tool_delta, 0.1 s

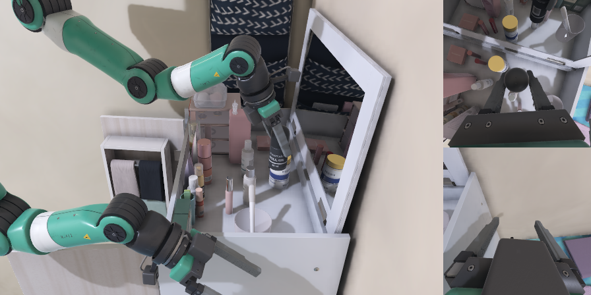R 48 515 392, 83 54 -14, -17 0 -99, 80. L 136 422 715, 40 91 15, 36 0 -93, 42. Base. Camera 1707, 0 51 86, 100 0 0

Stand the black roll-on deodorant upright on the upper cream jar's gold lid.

R500500500 L504495502501500498494 B500500500
